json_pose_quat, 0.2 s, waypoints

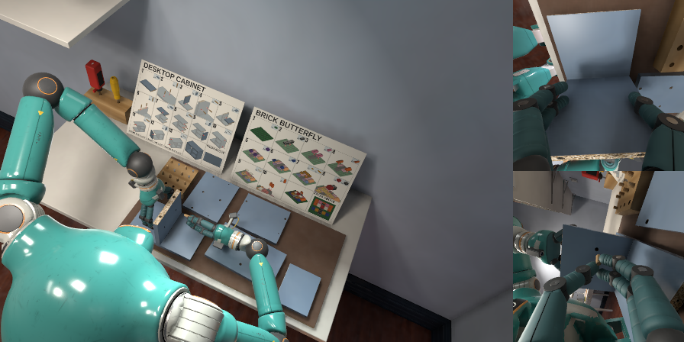R 371 -40 97, 2 100 -8, 26 -8 -96, 0, tips 0 -8 145, 12 9 147, -12 4 145. L 344 55 107, 1 -24 -97, 99 -10 3, 88, tips 0 53 146, 12 -51 147, -12 -52 147. Base. Camera -193 -351 1284, 58 14 -80, 41 -90 13
{"right": {"position": [0.371, -0.040, 0.097], "rotation": [0.672, -0.728, -0.091, -0.094], "gripper": 0.000, "thumb": [0.000, -0.008, 0.145], "index": [0.012, 0.009, 0.147], "middle": [-0.012, 0.004, 0.145]}, "left": {"position": [0.344, 0.055, 0.107], "rotation": [0.093, 0.736, 0.666, -0.077], "gripper": 0.088, "thumb": [0.000, 0.053, 0.146], "index": [0.012, -0.051, 0.147], "middle": [-0.012, -0.052, 0.147]}, "base": [0.000, 0.000, 0.000]}

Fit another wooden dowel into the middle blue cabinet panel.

{"right": {"position": [0.372, -0.036, 0.097], "rotation": [0.672, -0.729, -0.092, -0.093], "thumb": [0.000, -0.003, 0.142], "index": [0.012, 0.002, 0.143]}, "left": {"rotation": [0.089, 0.736, 0.666, -0.081], "thumb": [0.000, 0.053, 0.145], "index": [0.012, -0.052, 0.147], "middle": [-0.012, -0.053, 0.147]}, "base": [-0.001, 0.000, 0.000]}
